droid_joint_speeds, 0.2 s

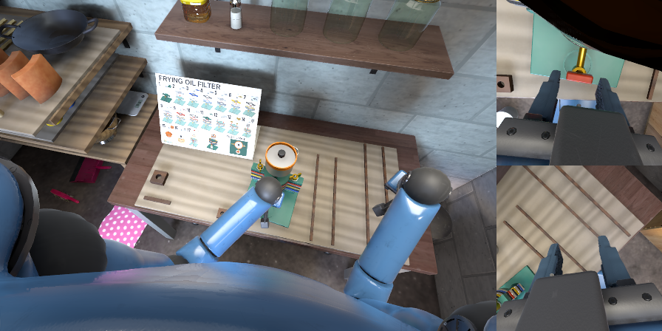R joints 16 -2 133 -10 -105 17, 439 -362 1111, 37 -29 -88, -62 -79 0, 50. L joints -36 -1 101 -7 -86 28, 417 1 925, 25 -3 -97, -15 -99 -1, 50. Torso joints 825. Base. Camera 95 13 1734, 48 10 -87, 19 -98 0

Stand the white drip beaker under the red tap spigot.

[0.00, 0.00, 0.00, 0.00, 0.00, 0.00, 0.47, 0.08, -0.10, 0.50, 0.02, -0.40, -0.12, 0.47, 0.000, 0.000, 0.000, 0.00]
